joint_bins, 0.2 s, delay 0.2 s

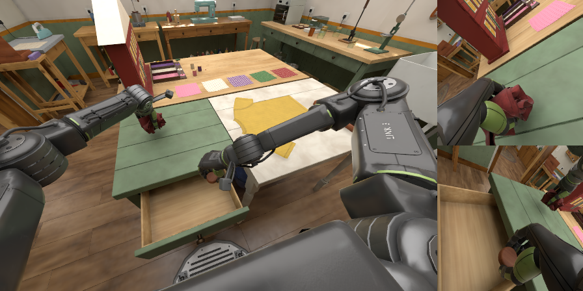R joints 99 47 -118 135 -133 46 -122, 358 -80 830, -1 0 -100, 67 74 -1, 35, tips 15 20 124, 21 70 125, 4 71 125, -12 64 122, -28 67 109. L joints 87 13 -95 55 58 -66 66, 690 102 858, -1 -1 -100, -97 -26 1, 20, tips 16 -32 123, 21 -66 125, 4 -69 125, -13 -66 122, -28 -68 109. Torso joints 343. Base. Head -18 49. Camera 98 -26 1309, 63 -20 -75, -30 -95 0

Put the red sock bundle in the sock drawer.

129 128 128 128 129 128 128 55 128 128 128 128 128 128 128 128 128 128 128 128 128 128 128 132 152 122 178 126 132 129 61 128 129 128 128 128 128 128 128 128 128 128 128 128 129 128 127 128 128 128 128 128
